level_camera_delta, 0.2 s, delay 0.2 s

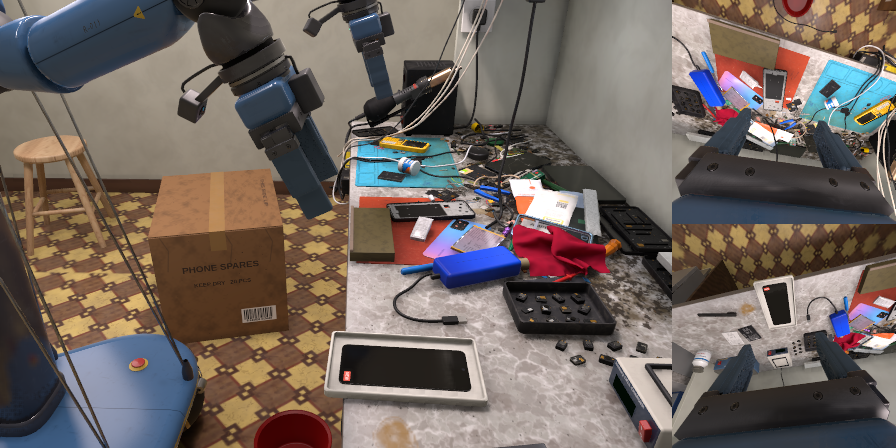R -18 231 527, 44 90 -3, 6 1 100, 85. L 79 226 965, 29 96 0, -4 1 100, 88. Camera 474, 0 47 88, 100 0 0

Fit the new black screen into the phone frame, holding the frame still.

R517491492498501467495 L596499480499494474497
